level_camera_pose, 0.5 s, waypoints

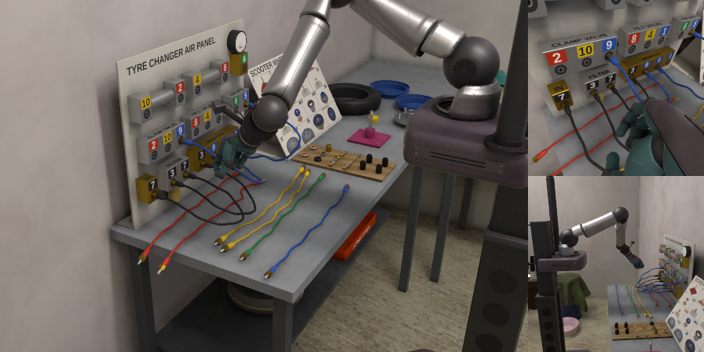R -111 634 1272, -46 87 -17, -16 10 98, 12, tips 18 28 106, 17 66 108, 6 44 74, -10 40 66, -21 39 60. Base. Camera 1616, 0 45 89, 100 -1 0
R472658568454587483484510598012t500500500i500500500m500500500r500500500l500500500 B500500500

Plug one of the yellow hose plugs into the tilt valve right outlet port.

R470680541466587464434505575012t500499500
